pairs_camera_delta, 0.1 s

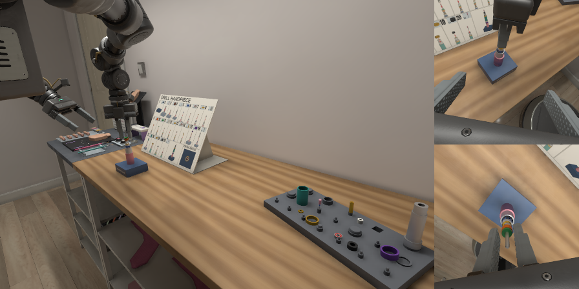R -352 -36 937, 5 95 31, 99 -8 9, 20. L -497 -79 903, 77 61 18, -2 31 -95, 110. Camera 390, -5 -95 -31

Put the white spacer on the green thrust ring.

R: position x=+1 y=-6 z=-2 rotation rx=-0.1 ry=+0.0 rz=+0.0 grip=+7 | L: position x=+0 y=+0 z=+0
